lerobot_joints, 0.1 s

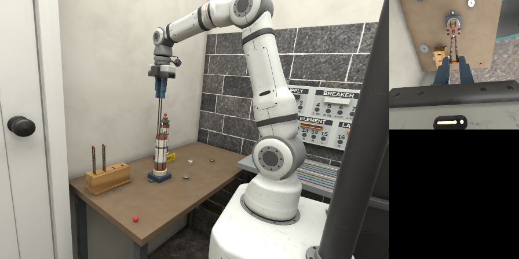R joints 15 15 88 1 77 -96, 554 -129 384, 0 2 -100, -99 16 0, 17. Torso joints 449. Base. Camera 42 585 450, 42 -88 -23, -89 -45 9
{"j1.pos": 15.2, "j2.pos": 15.3, "j3.pos": 87.7, "j4.pos": 1.3, "j5.pos": 77.2, "j6.pos": -96.2, "grip.pos": 15, "t1.pos": 448.6, "forward.pos": 0.0, "left.pos": 0.0, "turn_left.pos": 0.0}

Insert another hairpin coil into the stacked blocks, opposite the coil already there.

{"j1.pos": 15.2, "j2.pos": 15.5, "j3.pos": 88.4, "j4.pos": 1.3, "j5.pos": 76.4, "j6.pos": -96.2, "grip.pos": 10, "t1.pos": 448.6, "forward.pos": 0.1, "left.pos": 0.0, "turn_left.pos": 0.0}
